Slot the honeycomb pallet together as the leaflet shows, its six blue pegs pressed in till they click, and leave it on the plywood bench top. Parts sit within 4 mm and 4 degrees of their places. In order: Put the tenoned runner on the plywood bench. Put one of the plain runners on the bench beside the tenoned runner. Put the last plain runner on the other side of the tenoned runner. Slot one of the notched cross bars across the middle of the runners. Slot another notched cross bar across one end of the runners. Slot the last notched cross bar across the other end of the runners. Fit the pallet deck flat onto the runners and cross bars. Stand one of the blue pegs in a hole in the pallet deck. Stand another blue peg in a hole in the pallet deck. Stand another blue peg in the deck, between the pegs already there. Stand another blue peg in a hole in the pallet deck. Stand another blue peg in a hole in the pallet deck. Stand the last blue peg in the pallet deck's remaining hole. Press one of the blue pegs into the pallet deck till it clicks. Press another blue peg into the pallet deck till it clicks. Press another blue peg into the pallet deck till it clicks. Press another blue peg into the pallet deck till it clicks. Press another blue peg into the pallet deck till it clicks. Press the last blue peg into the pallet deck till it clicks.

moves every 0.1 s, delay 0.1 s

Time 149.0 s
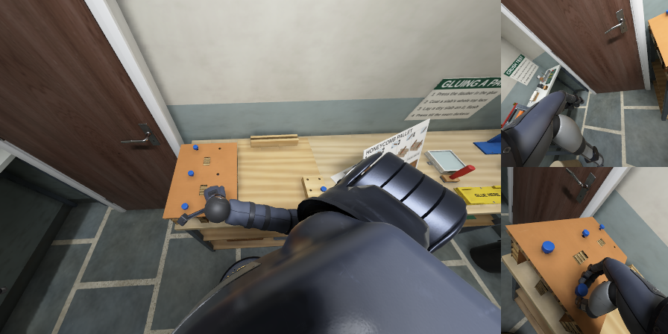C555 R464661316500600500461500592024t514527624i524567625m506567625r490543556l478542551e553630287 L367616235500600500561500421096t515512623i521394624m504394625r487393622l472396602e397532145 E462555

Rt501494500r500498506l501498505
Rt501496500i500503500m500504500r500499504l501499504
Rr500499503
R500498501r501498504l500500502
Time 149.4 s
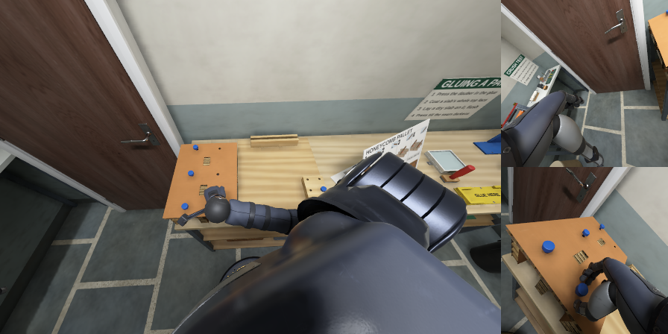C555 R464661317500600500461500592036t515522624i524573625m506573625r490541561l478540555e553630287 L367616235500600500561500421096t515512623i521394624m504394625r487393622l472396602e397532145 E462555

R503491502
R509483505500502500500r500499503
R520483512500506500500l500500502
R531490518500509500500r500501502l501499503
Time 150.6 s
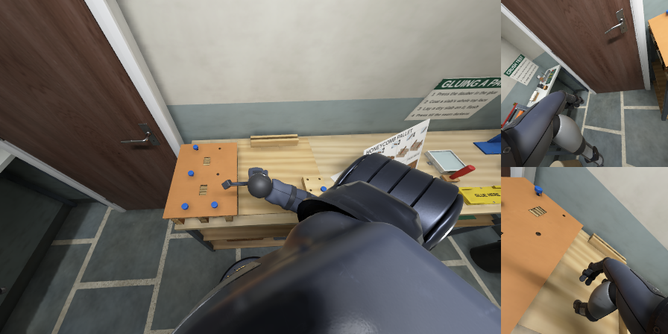C555 R509657338500600500505500600036t515521624i524573625m506573625r491540566l479539560e583620284 L367616235500600500561500421096t515512623i521394624m504394625r487393622l472396602e397532145 E462555

R551504512500514499500
R552504509501515499500e528482485
R552504505501515500500e527480483
R552504502500515500500
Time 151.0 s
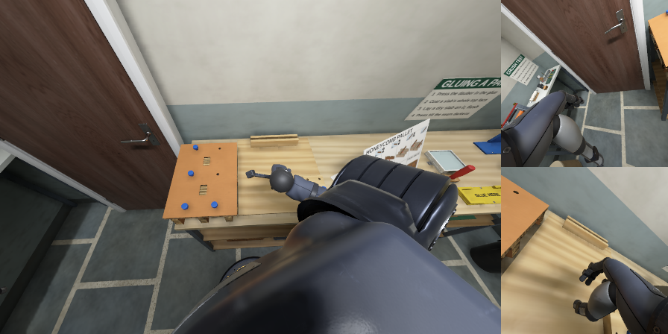C555 R532659342500600500527500596036t515521624i524573625m506573625r491540566l479539560e596612277 L367616235500600500561500421096t515512623i521394624m504394625r487393622l472396602e397532145 E462555

R552504498500515499500
R552504495500514499500
R551504491500514500500e517479472
R550504487500514500500e515479470
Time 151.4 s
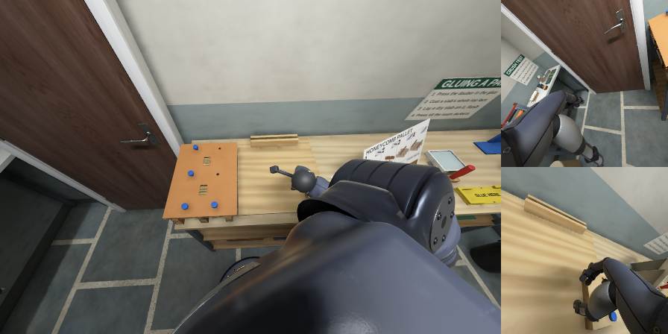C555 R555661340500600500548500588036t515521624i524573625m506573625r491540566l479539560e605603265 L367616235500600500561500421096t515512623i521394624m504394625r487393622l472396602e397532145 E462555

R550504484500514499500e511479468
R549504482500514499500e508480468
R546504483500513499500e505482470
R542505484500511500500e498488469
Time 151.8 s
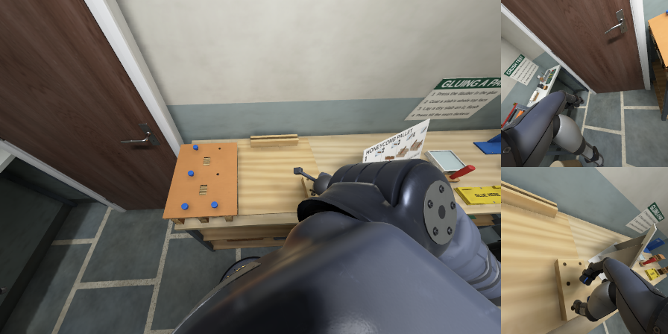C555 R577662333500600500565500576036t515521624i524573625m506573625r491540566l479539560e609594251 L367616235500600500561500421096t515512623i521394624m504394625r487393622l472396602e397532145 E462555

R534507487500509500500e490498469
R526508490500508499500e485506474
R515508494e485509483
R506508498e489509490
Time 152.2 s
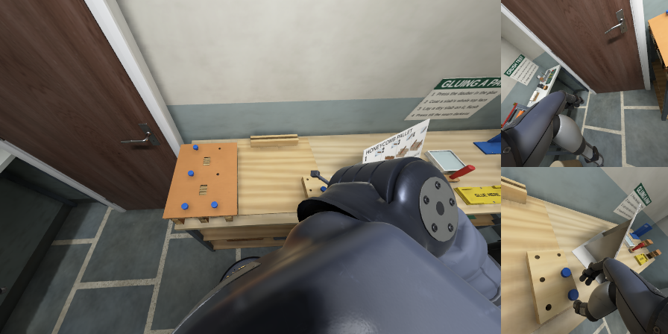C555 R588666328500600500573500569036t515521624i524573625m506573625r491540566l479539560e603595240 L367616235500600500561500421096t515512623i521394624m504394625r487393622l472396602e397532145 E462555

R502506500500501500500
hold
hold
hold
R499508500
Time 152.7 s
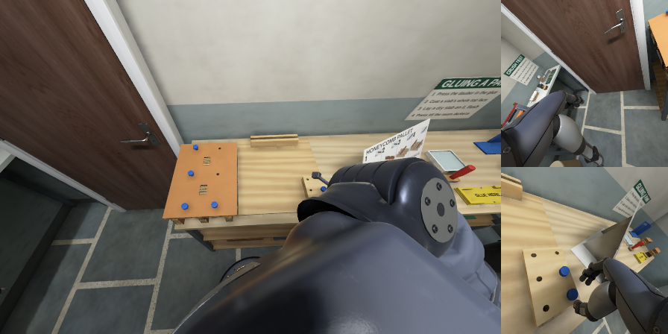C555 R589667328500600500573500568036t515521624i524573625m506573625r491540566l479539560e602596239 L367616235500600500561500421096t515512623i521394624m504394625r487393622l472396602e397532145 E462555

R498516500
R499518500
R500515500
R500511500
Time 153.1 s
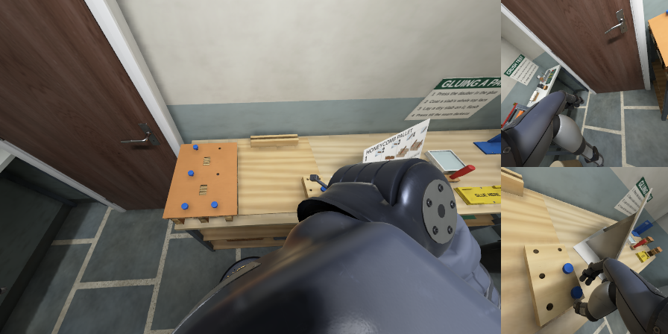C555 R589674328500600500573500568036t515521624i524573625m506573625r491540566l479539560e599599239 L367616235500600500561500421096t515512623i521394624m504394625r487393622l472396602e397532145 E462555

R500508500
R500504500
hold
hold
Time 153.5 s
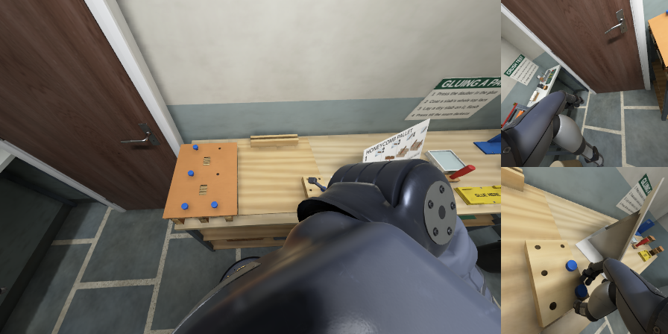C555 R589676328500600500573500568036t515521624i524573625m506573625r491540566l479539560e599600240 L367616235500600500561500421096t515512623i521394624m504394625r487393622l472396602e397532145 E462555

Rt500507500i500493500m500492500
Rt500511500i500489500m500489500
Rt500511500i500489500m500488500
Rt500502500i500498500m500499500
Rt501506498i499499499m500498498r500500499l500500499
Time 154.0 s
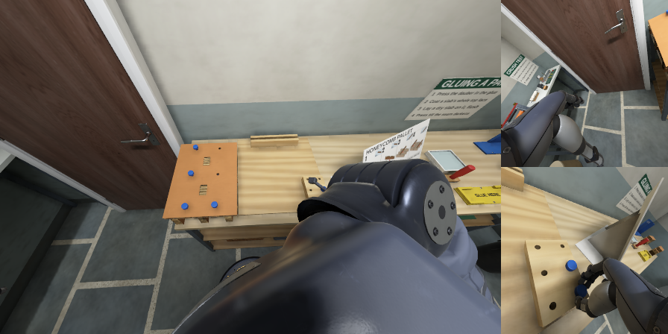C555 R589676328500600500573500568019t515529625i524563625m506563626r491540566l479539560e599600240 L367616235500600500561500421096t515512623i521394624m504394625r487393622l472396602e397532145 E462555

Rt501514495i499495498m500495497r500500497l500500497
Rt502518494i499492497m500492496l501500497
Rt501516495r500500497
R500495500i498490497m499491497r499500497l501501497
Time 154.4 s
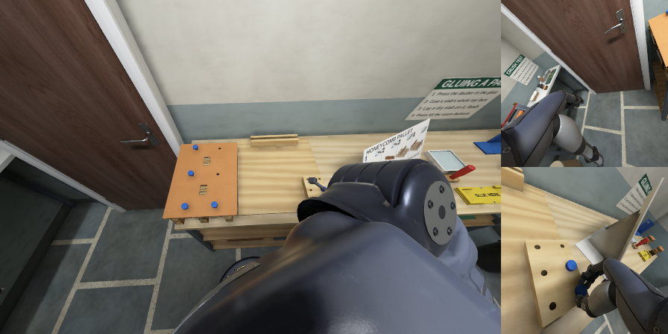C555 R589676328500600500573500568017t515531623i524564625m507563624r491540563l479539557e599600240 L367616235500600500561500421096t515512623i521394624m504394625r487393622l472396602e397532145 E462555

R500485500i498491498e506492499
R500474500t502516495r500500497l500500498e509488499
R500466500r500501497l500500498e508488496
R492462504500498500500e500497495
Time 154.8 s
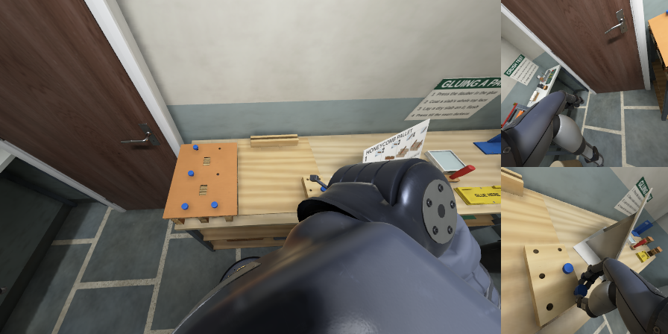C555 R589668328500600500573500568017t515531623i523563625m506563625r490540560l479539554e601596239 L367616235500600500561500421096t515512623i521394624m504394625r487393622l472396602e397532145 E462555

R481461510500494500500e499504504
R468470517500491500500t501516495i499491497r500501498l500501498e502509519
R458485523500489500500e502516532
R454495526500487500500e499520538
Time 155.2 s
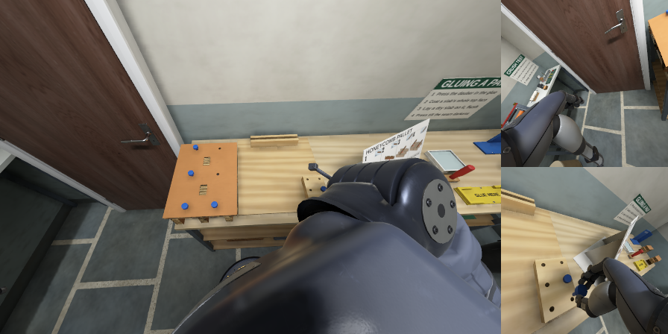C555 R578653333500600500566500575017t515531624i523563625m506563625r490541557l479540552e602601246 L367616235500600500561500421096t515512623i521394624m504394625r487393622l472396602e397532145 E462555

R453498527500487500500r499501499l500501499e496521542
R452498526500487500500e492521544
R452498525500487500500e488520544
R452497525500487500500e485518544
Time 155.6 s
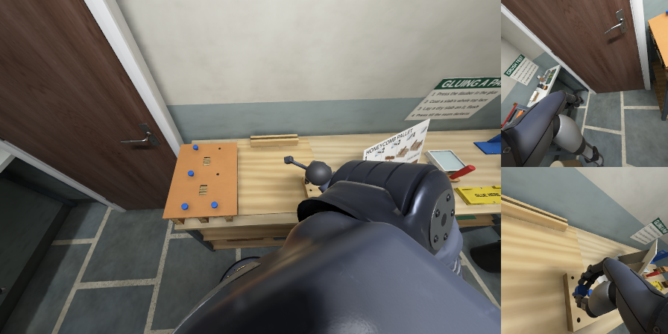C555 R557652345501600500550499587017t515531624i524563625m506563625r490542556l478541551e598610265 L367616235500600500561500421096t515512623i521394624m504394625r487393622l472396602e397532145 E462555

R452497526500487501500e483516543
R452498526500487501500e480514542
R453498526500486500500
R453498525500486500500
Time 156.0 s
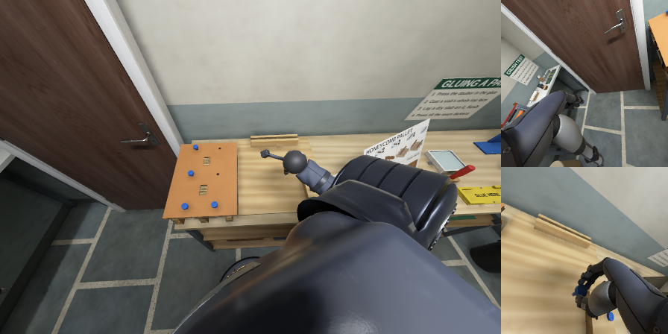C555 R536651356501600500531500595017t515531624i524563625m506563625r490542556l478541551e589616284 L367616235500600500561500421096t515512623i521394624m504394625r487393622l472396602e397532145 E462555

R452498525500487501500
R452497525500487501500
R452497525500487501500
R452498525500487501500
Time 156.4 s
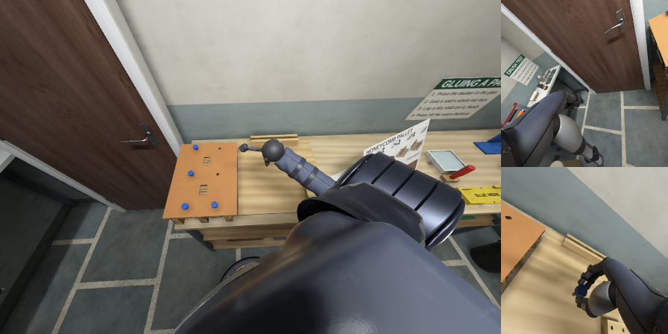C555 R515650368501600500511500599017t515531624i524563625m506563625r490542556l478541551e575620300 L367616235500600500561500421096t515512623i521394624m504394625r487393622l472396602e397532145 E462555

R452498525500487501500e468499531
R453497526500487500500
R453497525500487500500
R452498525501487501500
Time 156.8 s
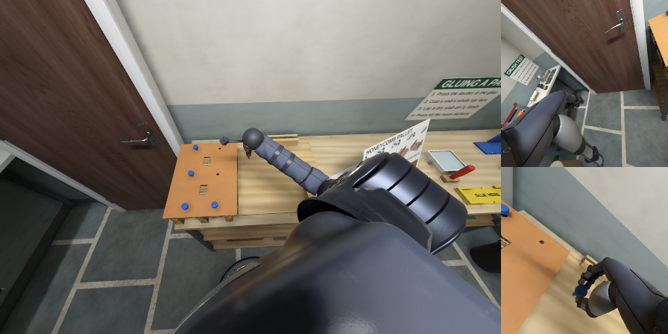C555 R493649379501600500491501600017t515531624i524563625m506563625r490542556l478541551e559619313 L367616235500600500561500421096t515512623i521394624m504394625r487393622l472396602e397532145 E462555

R452498525501487501500
R454498524500487501500
R456499523500488501500
R462501520500490501500
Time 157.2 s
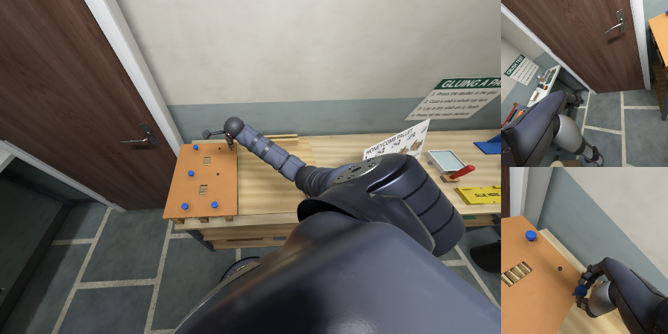C555 R473648390501600500472500596017t515531624i524563625m506563625r490542556l478541551e543614323 L367616235500600500561500421096t515512623i521394624m504394625r487393622l472396602e397532145 E462555

R470504516500492501500
R480506510501494501500
R491508505
R498507501
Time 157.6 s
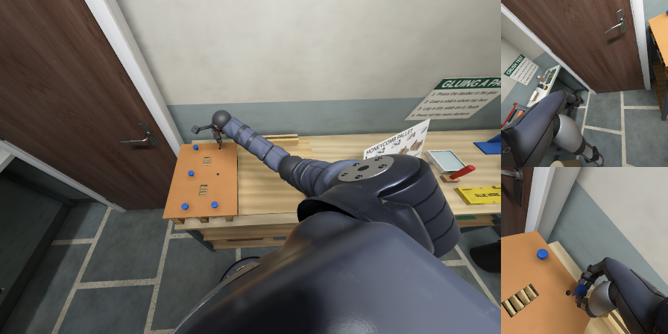C555 R461650396501600500461500592017t515531624i524563625m506563625r490542556l478541551e535611326 L367616235500600500561500421096t515512623i521394624m504394625r487393622l472396602e397532145 E462555

R500504500500500500500
hold
hold
Rt500516495r500501499
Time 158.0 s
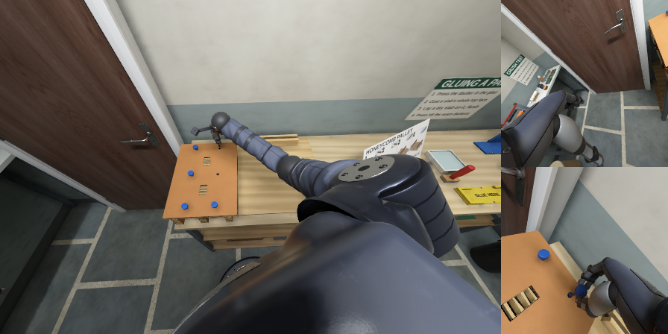C555 R460651397501600500461500592017t515531624i524563625m506563625r490542556l478541551e534611326 L367616235500600500561500421096t515512623i521394624m504394625r487393622l472396602e397532145 E462555

hold
hold
R500508500t501519493i498490496m500491496
R500515500t502520493i498489496m500490496
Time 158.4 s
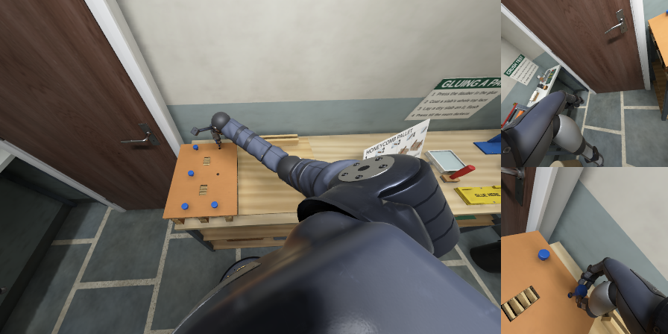C555 R460652397500600501461500592017t514531623i524563625m506563625r490543556l478541551e534611325 L367616235500600500561500421096t515512623i521394624m504394625r487393622l472396602e397532145 E462555

R500517500t502521493i498488496m500489496
R500516500
R500513500
R500510499
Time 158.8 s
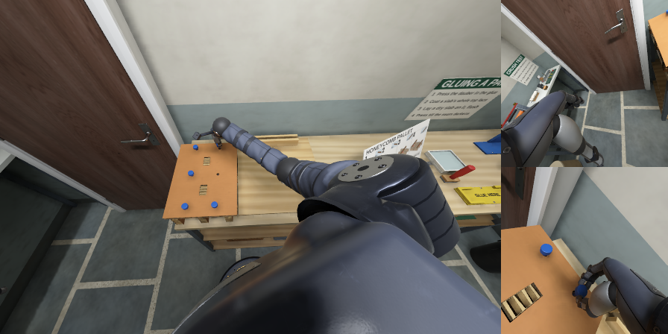C555 R460659397500600501461500592017t514531624i523562625m506563625r490543556l478541551e533612324 L367616235500600500561500421096t515512623i521394624m504394625r487393622l472396602e397532145 E462555

R501508499
R501505500
hold
hold
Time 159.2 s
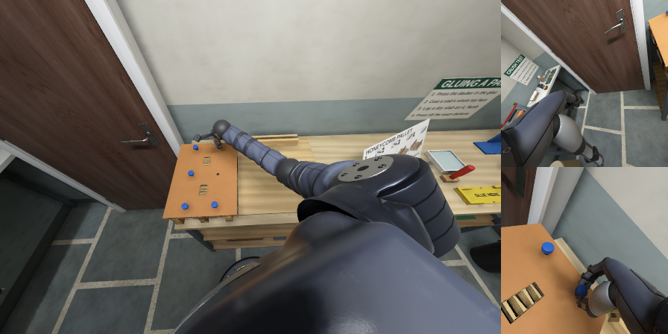C555 R460660397500600501461499592017t513531624i523562625m506563625r490543556l478541551e533613324 L367616235500600500561500421096t515512623i521394624m504394625r487393622l472396602e397532145 E462555

Rt502516495i499492498m500492497
Rt501506499i500497499m500497499
Rt500499500i500501500m500501500
Rt500498500i500502500m500502500
Rt500497500i500503500m500503500
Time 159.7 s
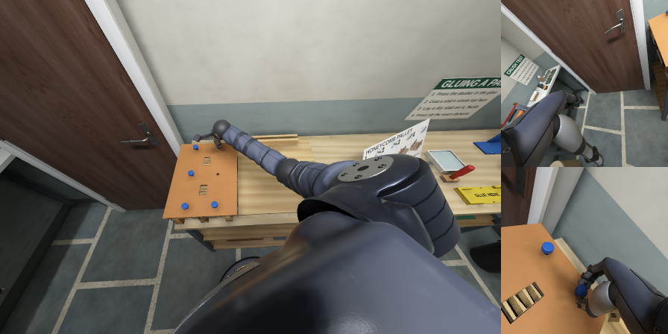C555 R460660397500600501461499592020t513529624i524564625m506564625r490543556l478541551e533613324 L367616235500600500561500421096t515512623i521394624m504394625r487393622l472396602e397532145 E462555

Rt500496500i500504500m500504500
Rt501493500i500508500m500508500r500498504l500499503
Ri500506500r500499504
Rr500498507l501498506
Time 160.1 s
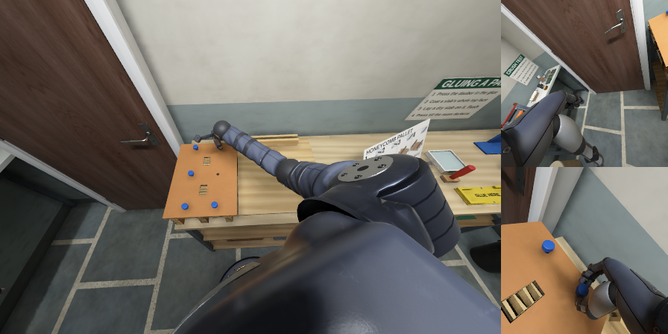C555 R460661397501600500461500592032t514523624i524571625m506571625r490542558l478541552e533613324 L367616235500600500561500421096t515512623i521394624m504394625r487393622l472396602e397532145 E462555

Rl501499503
R500498500r500500504
R503488499r500500502l500500502
R509478497500502500500r500500502
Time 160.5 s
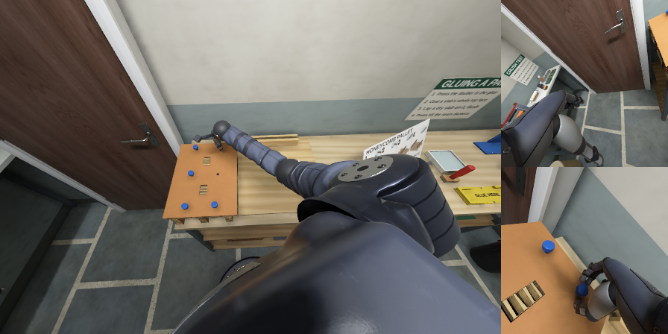C555 R460660396501600500461500592036t514521624i524572625m506573625r490541564l479539556e534613324 L367616235500600500561500421096t515512623i521394624m504394625r487393622l472396602e397532145 E462555

R522477491500506500500r500500502
R534481485500509500500l501500502e531506493
R544489482500512500500r500500501e538508489
R549497480499514500500
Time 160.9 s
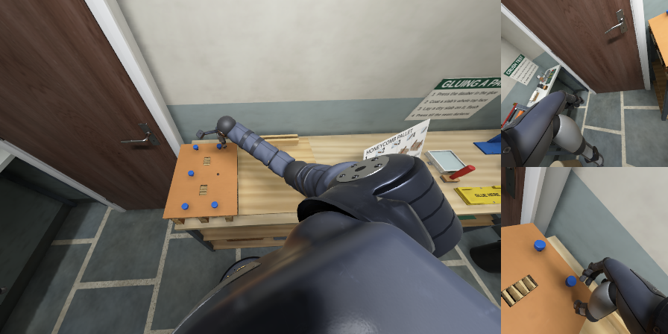C555 R472651392500600501471499596037t514521624i524572625m506573625r490541566l479539559e546616321 L367616235500600500561500421096t515512623i521394624m504394625r487393622l472396602e397532145 E462555

R551503479499514500500
R551505479500514500500
R551507478500514500500
R552507478499514499500
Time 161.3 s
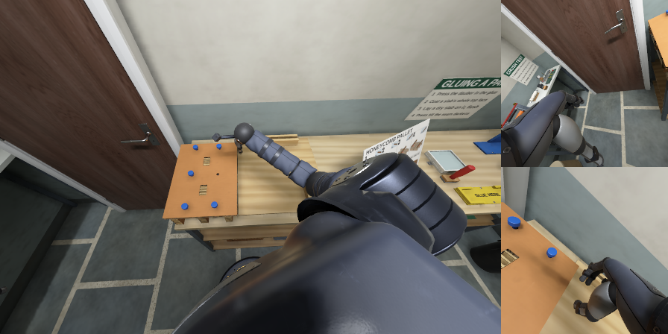C555 R494652382500600501492499600037t514521624i524572625m506573625r490541566l479539559e563619310 L367616235500600500561500421096t515512623i521394624m504394625r487393622l472396602e397532145 E462555

R552506478499514499500
R551506479500514500500
R551507479500514500500
R551507479500514499500e532493471
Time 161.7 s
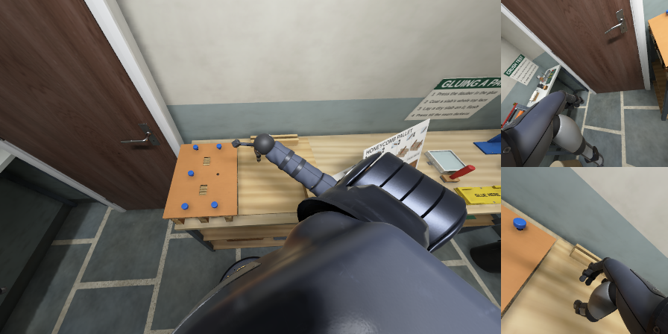C555 R516655373500600501513499599037t514521624i524572625m506573625r490541566l479539559e579619297 L367616235500600500561500421096t515512623i521394624m504394625r487393622l472396602e397532145 E462555

R551506479499514499500
R551506479499514500500
R550506479500514500500
R550506479500514499500
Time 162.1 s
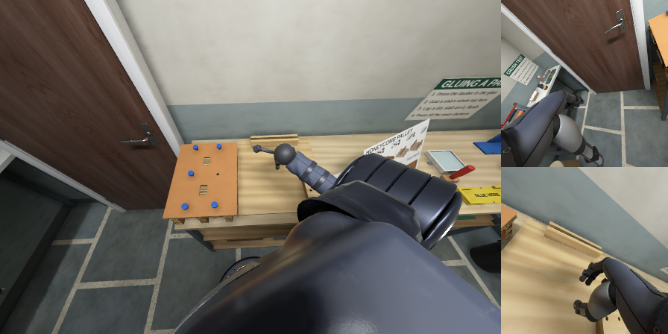C555 R539658363500600500534500594037t514521624i524572625m506573625r490541566l479539559e591615282 L367616235500600500561500421096t515512623i521394624m504394625r487393622l472396602e397532145 E462555

R550506479500514499500e520488466
R550506478500514499500e518486466
R551506479500514500500e514486465
R550506479500514500500e511487466
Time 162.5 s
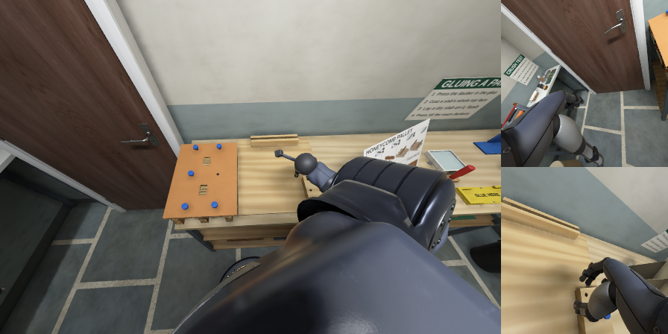C555 R561660354500600500553500585037t514521624i524572625m506573625r490541566l479539559e599609266 L367616235500600500561500421096t515512623i521394624m504394625r487393622l472396602e397532145 E462555

R548507480499513499500
R544508481500512499500
R536509485500510500500
R528509488500508500500
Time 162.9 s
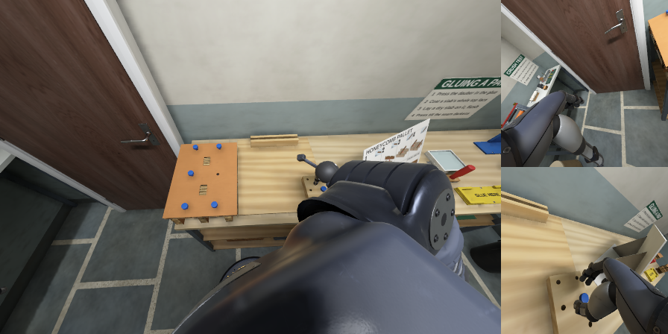C555 R582663345500600500569500573037t514521624i524572625m506573625r490541566l479539559e601604254 L367616235500600500561500421096t515512623i521394624m504394625r487393622l472396602e397532145 E462555

R516508493
R507507497500502499500e500498499
R502505499
hold
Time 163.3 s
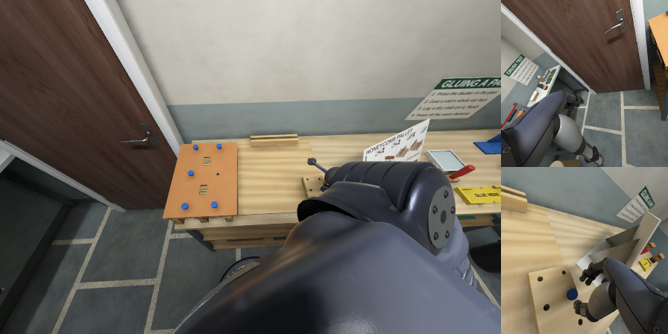C555 R588667343500600500573499568037t514521624i524572625m506573625r490541566l479539559e601604252 L367616235500600500561500421096t515512623i521394624m504394625r487393622l472396602e397532145 E462555

R500501500
hold
hold
R500508501
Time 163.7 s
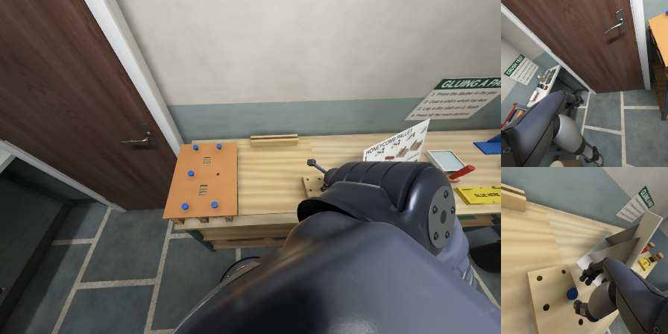C555 R588667343501600500573499568037t514521624i524572625m506573625r490541566l479539559e601604252 L367616235500600500561500421096t515512623i521394624m504394625r487393622l472396602e397532145 E462555

R500515501500500501500
R499517501
R499516500
R500512500
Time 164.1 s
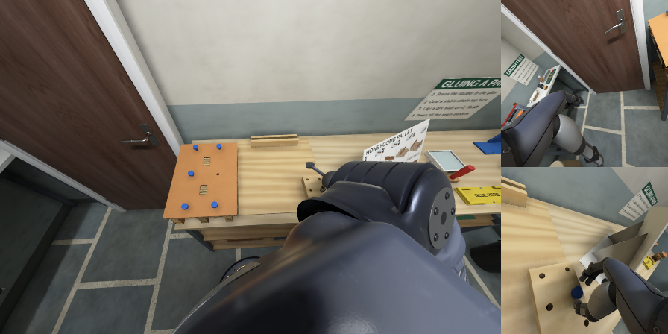C555 R588674343500600500573500568037t514521624i524572625m506573625r490541566l479539559e598606252 L367616235500600500561500421096t515512623i521394624m504394625r487393622l472396602e397532145 E462555

R500507500
R500504500
hold
hold
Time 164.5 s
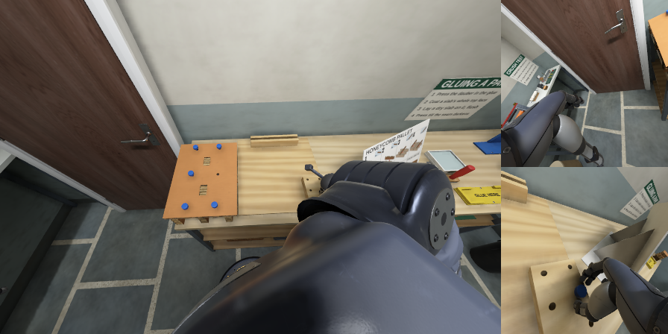C555 R588676343500600500573500568037t514521624i524572625m506573625r490541566l479539559e598607252 L367616235500600500561500421096t515512623i521394624m504394625r487393622l472396602e397532145 E462555

hold
Rt501507500i500493500m500492500
Rt501511500i500490500m500489500
Rt501510500i500489500m500488500
Rt500508500i500496500m500495500
Rt500501500i499500500m500499500
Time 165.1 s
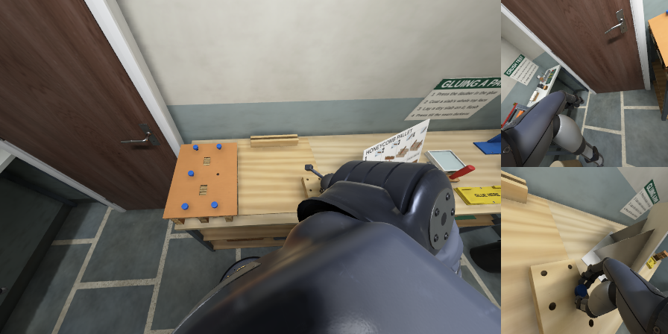C555 R588676343500600500573500568019t515529624i524563625m506563626r490541566l479539559e598607252 L367616235500600500561500421096t515512623i521394624m504394625r487393622l472396602e397532145 E462555

Rt501509497i499497499m500497498r500500498l500500499
Rt501515494i499493497m500493496r500500497l500500497
R500500500t501512496i499494498m500494497
R500494500t501512497i499493498m500493497r500500497l501501497
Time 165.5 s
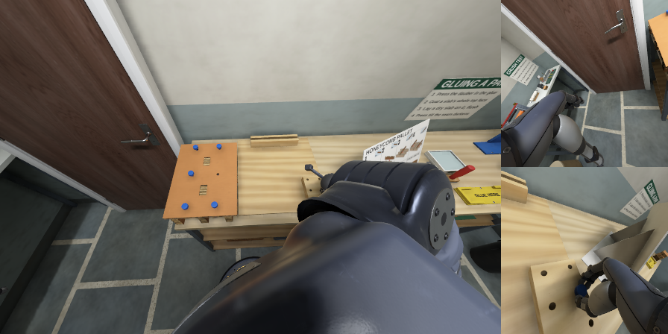C555 R588676343500600500573500568017t515531623i524564625m506563625r490541564l479539557e598607252 L367616235500600500561500421096t515512623i521394624m504394625r487393622l472396602e397532145 E462555

R500485500m500493498r500500497
R499475500l501501498e509492501
R498467500r500500497l500500498e512489502
R492461501500498500500
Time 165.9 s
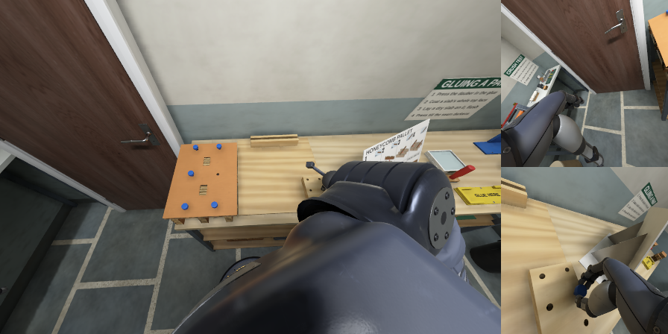C555 R588668343500600500573500568018t515530624i523563625m506562625r490541561l479540555e601604252 L367616235500600500561500421096t515512623i521394624m504394625r487393622l472396602e397532145 E462555

R484457502499495500500t501514496r500501497l500500498
R473461503499492500500t501516495i499492498m500492497r500501497l500501498
R461471504500489500500t501517494i499491497m500491496e505500519
R453482506500487500500t501518494r500501498l500501499e501504525
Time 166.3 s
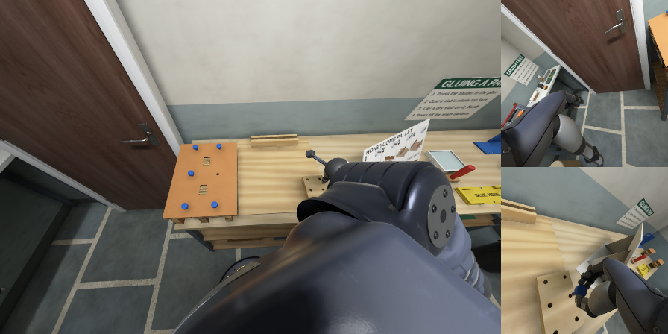C555 R578650344500600500566500575017t515530624i524563625m506562625r490541557l478541552e604602257 L367616235500600500561500421096t515512623i521394624m504394625r487393622l472396602e397532145 E462555

R450492506500486500500m499490496l500501499e497509528
R448498506500486500500r500501499e493513530
R448500506500485500500
R448500506500485501500
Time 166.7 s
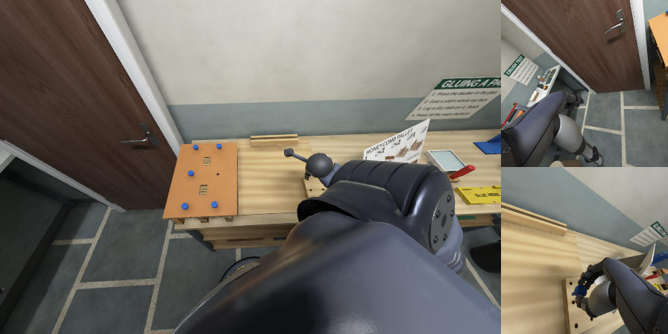C555 R556647346501600500549500587017t515531624i524563625m506562625r490542556l478542551e601607270 L367616235500600500561500421096t515512623i521394624m504394625r487393622l472396602e397532145 E462555

R448501505500485501500
R448500506500485500500
R448500506500486500500e476514533
R448500506500486501500
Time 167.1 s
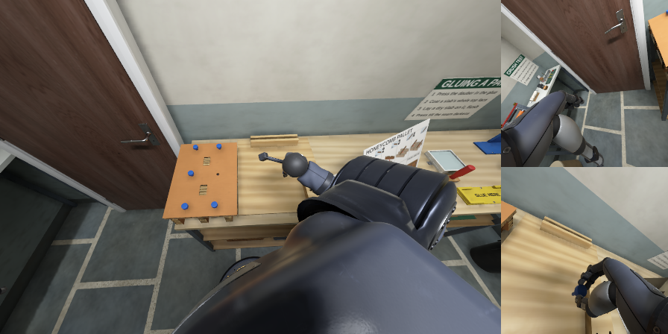C555 R533647349501600500528499596017t515531624i524563625m506562625r490542556l478542551e592614284 L367616235500600500561500421096t515512623i521394624m504394625r487393622l472396602e397532145 E462555

R448501506499485501500
R448501505499485501500
R448500505500485501500
R448499505500485500500
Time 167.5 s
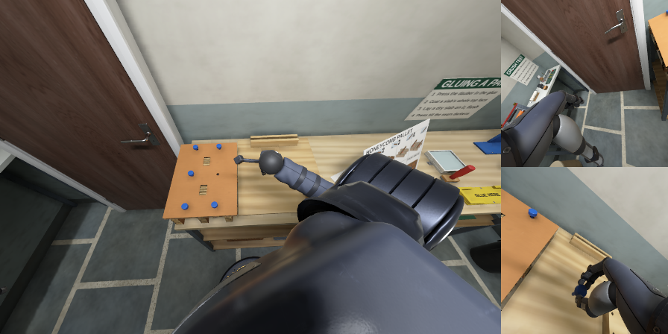C555 R510648351500600500506500600017t515531624i524563625m506562625r490542556l478542551e578620295 L367616235500600500561500421096t515512623i521394624m504394625r487393622l472396602e397532145 E462555

R448500505500485500500
R448500506500486501500
R448500506500486501500
R450501505500486501500e467500519
